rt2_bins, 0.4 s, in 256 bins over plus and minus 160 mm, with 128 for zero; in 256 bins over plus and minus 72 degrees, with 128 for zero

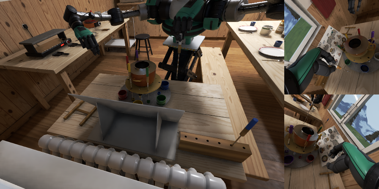R 657 -229 994, 6 24 -97, 26 93 25, 22, tips 15 28 124, 23 65 126, 6 65 125, -10 41 66, -22 39 59. L 471 158 1062, 0 1 -100, -94 34 0, 6, tips 15 -37 124, 24 -56 126, 6 -58 125, -10 -41 63, -22 -40 57. Base. Camera 1034 368 1261, -58 -47 -67, -58 81 -7

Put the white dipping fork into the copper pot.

0 128 128 128 128 128 128 197 128 128 128 128 128 128 128 128 128 128 128 128 128 128 128 110 48 127 128 128 115 255 128 128 128 128 128 128 128 128 128 128 128 128 128 128 128 128 128 128
